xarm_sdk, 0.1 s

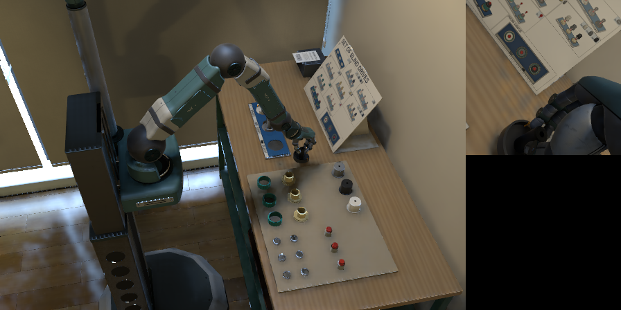R 612 155 101, 1 0 -100, 97 25 1, 12, tips 15 34 124, 24 62 125, 7 61 125. Base. Camera 119 -1072 1434, 13 68 -72, 98 -20 -1
arm.set_servo_cartesian([612.4, 155.2, 101.3, 179.7, 0.1, 104.3])
arm.set_gripper_position(110)
arm.move_thumb(15.4, 33.8, 124.0)
arm.move_index(23.7, 61.9, 125.0)
arm.move_middle(6.7, 60.6, 124.9)
base.move(0.0, 0.0, 0.0)

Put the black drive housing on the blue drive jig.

arm.set_servo_cartesian([588.2, 202.8, 101.9, 179.8, -0.1, 109.4])
arm.set_gripper_position(0)
arm.move_thumb(16.1, 44.1, 120.8)
arm.move_index(22.8, 57.2, 123.5)
arm.move_middle(6.1, 55.1, 122.9)
